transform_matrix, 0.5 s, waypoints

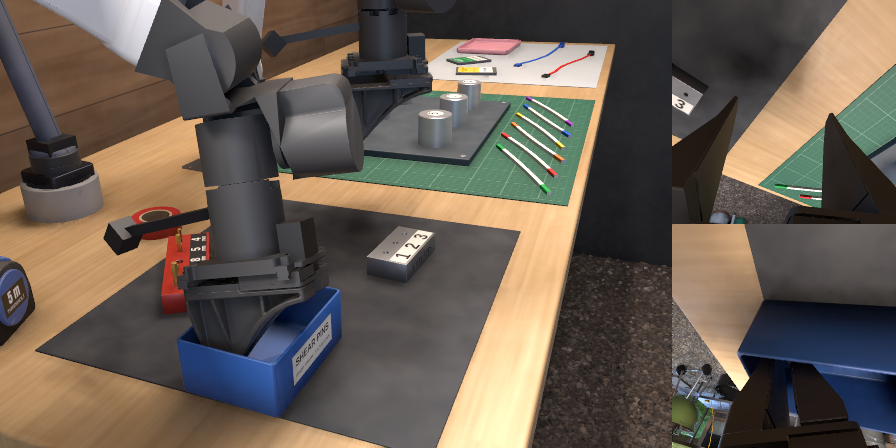R 444 -206 870, 25 -22 -94, -19 94 -27, 6. L 364 159 961, 3 0 -100, -51 86 -2, 75. Camera 751 -533 1190, -47 78 -41, 87 50 -3
right matrix: -0.950 -0.190 0.250 0.444 -0.246 0.945 -0.216 -0.206 -0.195 -0.267 -0.944 0.870; gripper: 0.006
left matrix: -0.860 -0.509 0.030 0.364 -0.509 0.861 0.000 0.159 -0.026 -0.016 -1.000 0.961; gripper: 0.075

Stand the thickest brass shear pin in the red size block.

right matrix: -0.945 -0.298 0.134 0.429 -0.315 0.939 -0.139 -0.200 -0.084 -0.174 -0.981 0.931
left matrix: -0.860 -0.509 0.029 0.364 -0.509 0.861 0.000 0.159 -0.025 -0.015 -1.000 0.961
